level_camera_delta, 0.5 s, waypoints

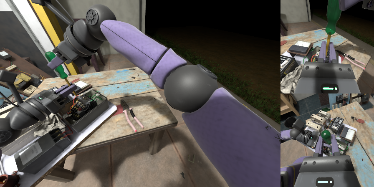R -236 116 256, -87 50 3, 3 0 100, 20. L -243 207 258, 41 0 91, 91 0 -41, 8. Camera 934, 0 68 74, 100 0 0

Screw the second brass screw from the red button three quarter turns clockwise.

R500500500500500500480 L501500500500502500523
